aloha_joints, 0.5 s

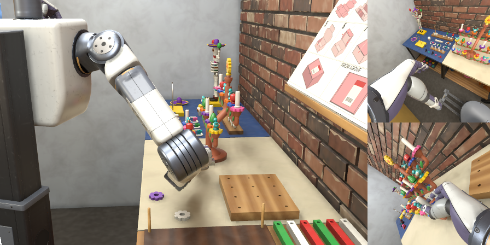R joints -36 43 -11 105 -103 -42 -131, 415 -363 114, 87 48 1, 48 -87 4, 0, tips 22 37 124, 16 60 125, 6 45 63, -10 43 56, -22 42 51. L joints 106 60 -72 98 106 -85 36, 511 233 516, -23 -32 -92, -95 28 14, 96, tips 15 12 123, 21 -106 124, 4 -106 125, -13 -107 122, -28 -104 102. Torso joints 759. Base. Camera -920 -696 601, 93 26 -28, 27 -96 -1
[1.852, 1.040, -1.253, 1.705, 1.854, -1.490, 0.633, 1.00, 0.015, 0.012, 0.123, 0.021, -0.106, 0.124, 0.004, -0.106, 0.125, -0.013, -0.107, 0.122, -0.028, -0.104, 0.102, -0.621, 0.754, -0.184, 1.841, -1.795, -0.726, -2.279, 0.00, 0.022, 0.037, 0.124, 0.016, 0.060, 0.125, 0.006, 0.045, 0.063, -0.010, 0.043, 0.056, -0.022, 0.042, 0.051, 0.759, 0.000, 0.000, 0.000]

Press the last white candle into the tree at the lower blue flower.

[1.854, 1.040, -1.252, 1.704, 1.855, -1.492, 0.633, 1.00, 0.015, 0.012, 0.123, 0.021, -0.106, 0.124, 0.004, -0.106, 0.125, -0.013, -0.107, 0.122, -0.028, -0.104, 0.102, -0.656, 0.761, -0.149, 1.891, -1.742, -0.691, -2.326, 0.00, 0.021, 0.073, 0.103, 0.023, 0.024, 0.105, 0.006, 0.045, 0.063, -0.010, 0.043, 0.056, -0.021, 0.041, 0.051, 0.759, 0.000, 0.000, 0.000]
